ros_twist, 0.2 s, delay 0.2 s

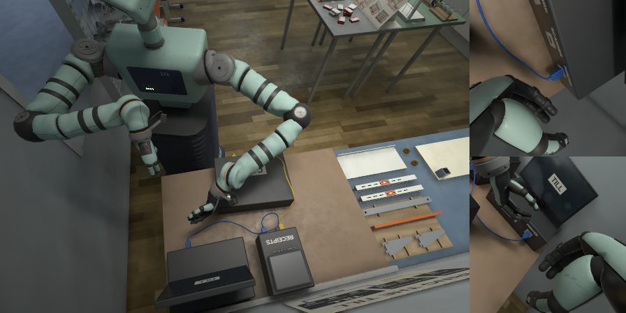R 398 44 243, 0 0 -100, 94 34 0, 27, tips 12 19 104, 18 58 105, 3 59 105. L 542 176 169, 64 -77 3, -7 -2 100, 24, tips 12 -21 104, 18 -57 105, 4 -58 106. Base. Camera 721 319 926, -49 -2 -87, -8 100 2

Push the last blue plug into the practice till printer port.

right_twist: {linear: {x: -0.002, y: 0.001, z: 0.001}, angular: {x: 0.00, y: 0.00, z: 0.00}}
right_gripper: {position: 0.027}
right_thumb: {thumb_x: 0.000, thumb_y: 0.000, thumb_z: 0.000}
right_index: {index_x: 0.000, index_y: 0.000, index_z: 0.000}
right_middle: {middle_x: 0.000, middle_y: 0.000, middle_z: 0.000}
left_twist: {linear: {x: -0.148, y: 0.134, z: 0.050}, angular: {x: -0.02, y: -0.03, z: 0.01}}
left_gripper: {position: 0.024}
left_thumb: {thumb_x: 0.000, thumb_y: 0.000, thumb_z: 0.000}
left_index: {index_x: 0.000, index_y: 0.000, index_z: 0.000}
left_middle: {middle_x: 0.000, middle_y: 0.000, middle_z: 0.000}
cmd_vel: {linear: {x: 0.000, y: 0.000}, angular: {z: 0.00}}
